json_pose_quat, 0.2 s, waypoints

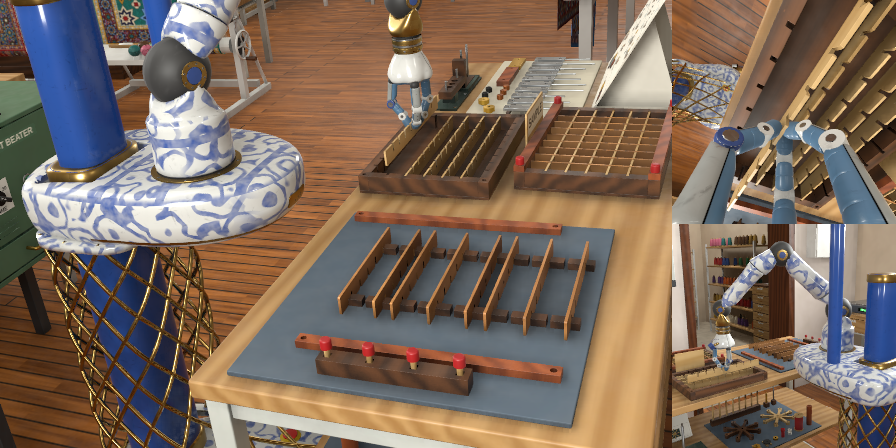R 321 413 85, 1 -1 -100, 100 0 1, 0, tips 0 -11 146, 6 4 145, -5 4 146. Base. Camera 871 -1140 671, -39 81 -44, 92 38 -12
{"arm": {"position": [0.321, 0.413, 0.085], "rotation": [0.006, 0.707, 0.707, 0.002], "gripper": 0.000, "thumb": [0.000, -0.011, 0.146], "index": [0.006, 0.004, 0.145], "middle": [-0.005, 0.004, 0.146]}, "base": [0.000, 0.000, 0.000]}

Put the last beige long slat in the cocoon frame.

{"arm": {"position": [0.319, 0.417, 0.076], "rotation": [0.002, 0.707, 0.707, 0.004], "gripper": 0.006, "thumb": [0.000, 0.005, 0.137], "index": [-0.012, -0.007, 0.133], "middle": [0.012, -0.007, 0.132]}}
